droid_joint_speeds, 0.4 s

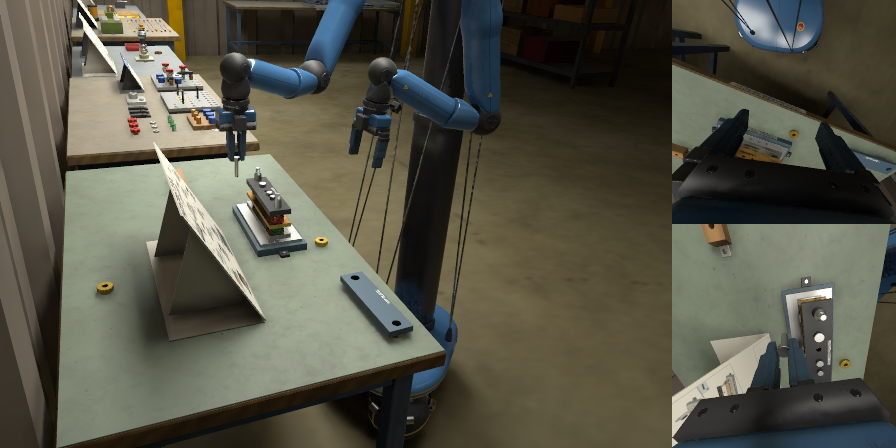R joints -16 28 80 0 -107 -61, 582 -71 197, 2 0 -100, -97 23 -2, 16. L joints -25 -20 138 0 -111 22, 294 115 201, 11 -5 -99, 6 100 -4, 94. Torso joints 845. Base. Camera 1240 1159 691, -57 -69 -44, -79 61 5

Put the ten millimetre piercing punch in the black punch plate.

[-0.32, -0.07, 0.04, -0.01, -0.01, 0.32, 1.00, 0.00, 0.00, 0.00, 0.00, 0.00, 0.00, 0.00, 0.000, 0.000, 0.000, 0.000]
